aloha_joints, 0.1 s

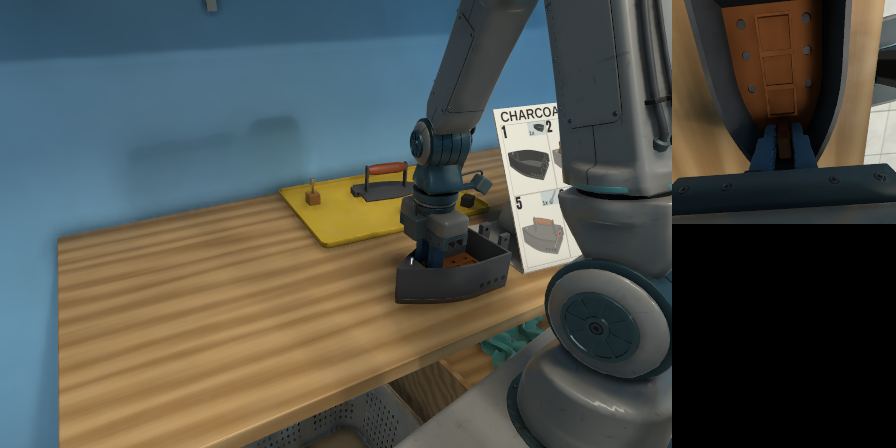R joints -1 14 -17 139 9 28 76, 365 -83 41, -1 0 -100, -98 17 1, 17. Torso joints 469. Base. Camera -49 436 467, 70 -55 -46, -62 -79 0
[-0.009, 0.246, -0.297, 2.435, 0.153, 0.487, 1.329, 0.15, 0.469, 0.000, 0.000, 0.000]

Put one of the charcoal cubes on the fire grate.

[-0.037, 0.177, -0.322, 2.417, 0.104, 0.569, 1.376, 0.15, 0.469, 0.000, 0.000, 0.000]
